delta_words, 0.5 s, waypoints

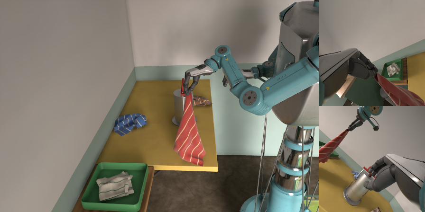R 320 620 1277, -67 75 -1, -75 -67 -1, 29, tips 15 25 124, 21 69 125, 4 69 125. L 80 511 1030, -40 89 -22, 78 45 43, 0, tips 12 -43 124, 21 -47 125, 4 -49 125. Base. Camera 865, -4 48 87, 100 8 0

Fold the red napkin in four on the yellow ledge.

R right 0 open 1t500500500i500500500m500500500 L down 10 away 1 tipaway 0 open 1t505484494i499509495m501505498 B500500500
